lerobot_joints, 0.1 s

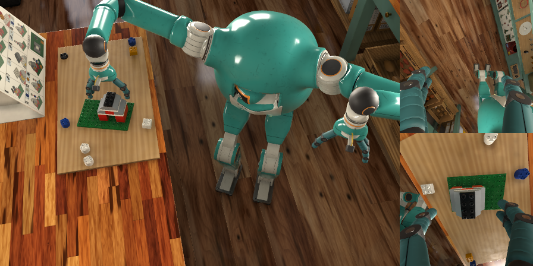R joints -42 86 88 116 106 -103 98, 299 -498 941, 0 0 -100, 17 -99 0, 113, tips 0 -65 146, 12 65 147, -12 65 147. L joints 105 95 -33 121 -58 115 -27, 371 296 1032, 1 0 -100, 0 -100 0, 126, tips 0 75 145, 12 -74 147, -12 -74 147. Torso joints 349. Base. Camera 1152 112 2158, -53 -17 -83, -29 96 -1
{"right_j1.pos": -42.4, "right_j2.pos": 85.7, "right_j3.pos": 88.3, "right_j4.pos": 116.3, "right_j5.pos": 106.1, "right_j6.pos": -103.4, "right_j7.pos": 97.7, "right_grip.pos": 90, "right_thumb_x.pos": 0.0, "right_thumb_y.pos": -64.9, "right_thumb_z.pos": 146.2, "right_index_x.pos": 11.5, "right_index_y.pos": 65.5, "right_index_z.pos": 147.3, "right_middle_x.pos": -11.5, "right_middle_y.pos": 65.0, "right_middle_z.pos": 147.0, "left_j1.pos": 104.8, "left_j2.pos": 94.6, "left_j3.pos": -32.7, "left_j4.pos": 120.8, "left_j5.pos": -58.3, "left_j6.pos": 115.1, "left_j7.pos": -27.1, "left_grip.pos": 100, "left_thumb_x.pos": 0.0, "left_thumb_y.pos": 75.1, "left_thumb_z.pos": 145.4, "left_index_x.pos": 11.5, "left_index_y.pos": -74.0, "left_index_z.pos": 146.6, "left_middle_x.pos": -11.5, "left_middle_y.pos": -74.0, "left_middle_z.pos": 146.6, "t1.pos": 348.9, "forward.pos": 0.0, "left.pos": 0.0, "turn_left.pos": 0.0}

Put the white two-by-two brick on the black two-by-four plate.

{"right_j1.pos": -42.1, "right_j2.pos": 86.1, "right_j3.pos": 88.8, "right_j4.pos": 117.7, "right_j5.pos": 106.9, "right_j6.pos": -103.6, "right_j7.pos": 99.7, "right_grip.pos": 78, "right_thumb_x.pos": 0.0, "right_thumb_y.pos": -58.0, "right_thumb_z.pos": 145.2, "right_index_x.pos": 11.5, "right_index_y.pos": 55.5, "right_index_z.pos": 146.3, "right_middle_x.pos": -11.5, "right_middle_y.pos": 54.0, "right_middle_z.pos": 146.0, "left_j1.pos": 104.8, "left_j2.pos": 94.6, "left_j3.pos": -32.7, "left_j4.pos": 120.8, "left_j5.pos": -58.3, "left_j6.pos": 115.1, "left_j7.pos": -27.1, "left_grip.pos": 100, "left_thumb_x.pos": 0.0, "left_thumb_y.pos": 75.1, "left_thumb_z.pos": 145.4, "left_index_x.pos": 11.5, "left_index_y.pos": -74.0, "left_index_z.pos": 146.6, "left_middle_x.pos": -11.5, "left_middle_y.pos": -74.0, "left_middle_z.pos": 146.6, "t1.pos": 348.9, "forward.pos": 0.1, "left.pos": 0.1, "turn_left.pos": 0.0}
